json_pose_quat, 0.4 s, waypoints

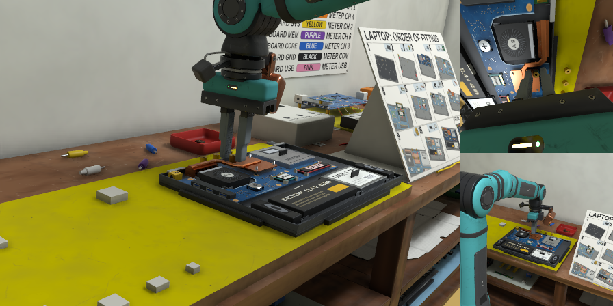R 625 -114 855, 0 0 -100, 99 -11 0, 18. Camera 317 675 1086, 36 -90 -27, -91 -39 10
{"arm": {"position": [0.625, -0.114, 0.855], "rotation": [0.002, -0.745, -0.667, 0.000], "gripper": 0.018}}

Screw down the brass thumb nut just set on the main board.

{"arm": {"position": [0.625, -0.114, 0.856], "rotation": [0.000, -0.331, -0.943, -0.002]}}
